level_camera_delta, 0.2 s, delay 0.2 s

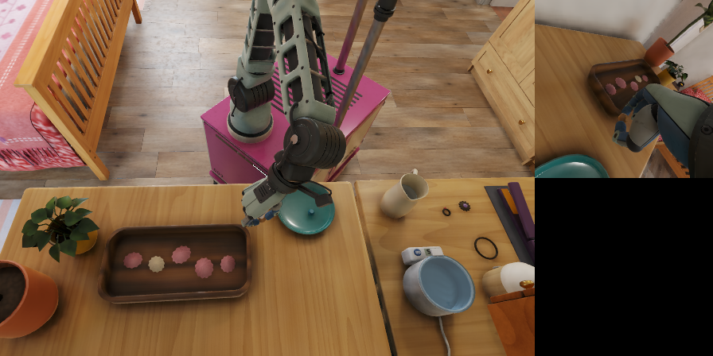R 29 589 240, 6 100 -2, -90 5 -44, 5, tips 14 26 90, 15 51 91, 5 36 57, -8 35 50, -18 34 46. Camera 662, 6 86 50, 100 -7 0

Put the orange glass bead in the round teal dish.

R554506512470486485496t500502499i501498499m500500500r500500500l500500500
